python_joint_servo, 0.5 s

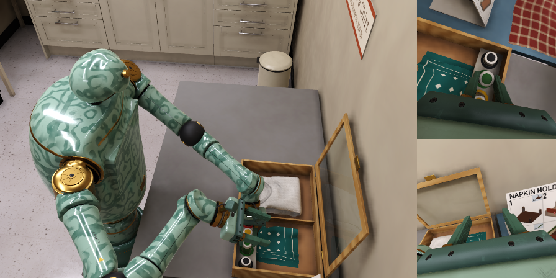R joints 88 60 -87 126 40 -81 -75, 577 -246 322, 93 -1 -36, -1 -100 1, 69. L joints 61 -14 -51 44 79 -81 -22, 538 -153 79, 3 -53 -85, -100 -7 1, 31. Torso joints 351. Base. Camera 501 -816 1261, -9 69 -72, 99 12 -1
right.servo_j([1.532, 1.040, -1.516, 2.201, 0.690, -1.410, -1.313])
right.gripper.move(0.069)
left.servo_j([1.062, -0.238, -0.889, 0.772, 1.378, -1.416, -0.392])
left.gripper.move(0.031)
torso.move(0.351)
base.move(0.000, 0.000, 0.000)

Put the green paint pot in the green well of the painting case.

left.servo_j([1.054, -0.250, -0.888, 0.724, 1.365, -1.376, -0.440])
left.gripper.move(0.027)
